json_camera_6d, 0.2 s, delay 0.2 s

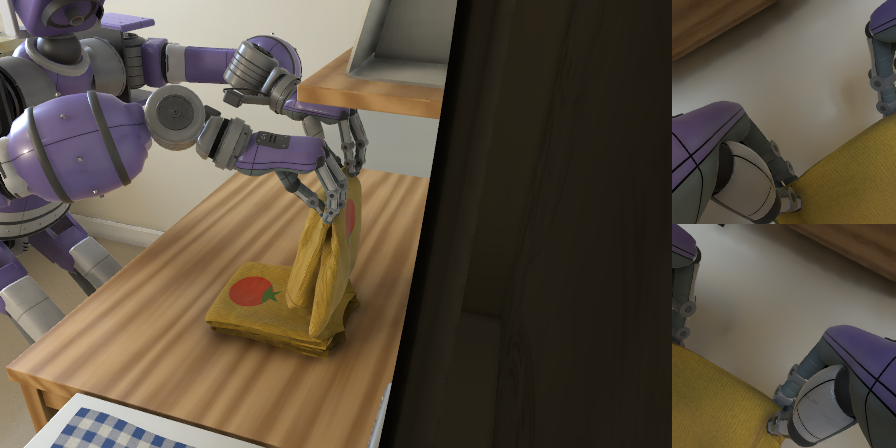R -11 -25 740, 44 74 51, 90 -34 -28, 0, tips 16 39 125, 22 54 127, 7 53 126, -13 47 122. L 17 -86 852, 36 91 19, -84 23 48, 1, tips 16 -38 125, 22 -54 127, 5 -54 128, -13 -47 121. Base. Camera 592, 3 -87 -49
{"right": {"position": [-0.011, -0.025, 0.740], "rotation": [0.036, -0.581, 0.813, 0.897, -0.340, -0.283], "gripper": 0.000, "thumb": [0.016, 0.039, 0.125], "index": [0.022, 0.054, 0.127], "middle": [0.007, 0.053, 0.126], "ring": [-0.013, 0.047, 0.122]}, "left": {"position": [0.017, -0.086, 0.852], "rotation": [-0.398, 0.337, -0.853, -0.845, 0.228, 0.484], "gripper": 0.001, "thumb": [0.016, -0.038, 0.125], "index": [0.022, -0.054, 0.127], "middle": [0.005, -0.054, 0.128], "ring": [-0.013, -0.047, 0.121]}, "base": [0.000, 0.000, 0.000]}

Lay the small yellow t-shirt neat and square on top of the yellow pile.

{"right": {"position": [-0.005, -0.023, 0.738], "rotation": [0.035, -0.581, 0.813, 0.888, -0.356, -0.292], "gripper": 0.000, "thumb": [0.021, 0.078, 0.104], "index": [0.019, 0.029, 0.114], "middle": [0.005, 0.040, 0.119], "ring": [-0.013, 0.047, 0.122]}, "left": {"position": [0.024, -0.084, 0.849], "rotation": [-0.394, 0.340, -0.854, -0.838, 0.248, 0.485], "gripper": 0.000, "thumb": [0.020, -0.077, 0.104], "index": [0.019, -0.029, 0.114], "middle": [0.005, -0.038, 0.119], "ring": [-0.013, -0.048, 0.122]}, "base": [0.000, 0.000, 0.000]}
